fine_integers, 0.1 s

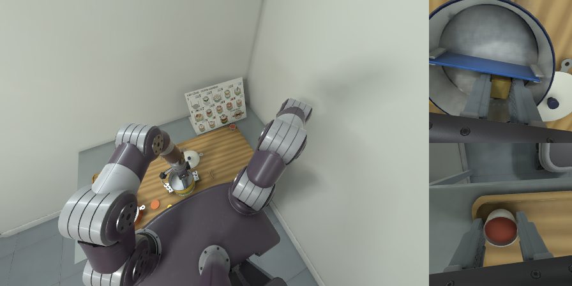R 203 -446 34, -1 0 -100, -9 100 0, 43. L 335 -10 95, 0 0 -100, 100 -3 0, 27. Base. Camera 3 -34 887, 47 -24 -85, -45 -89 0
20334,-44597,3379,1407,-31311,-33,4260,33472,-1005,9544,22525,21881,69,2726,0,0,0

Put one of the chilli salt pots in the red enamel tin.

20335,-44600,3379,1404,-31309,-34,3934,33524,-971,10365,22524,21882,70,2726,9,-24,-4
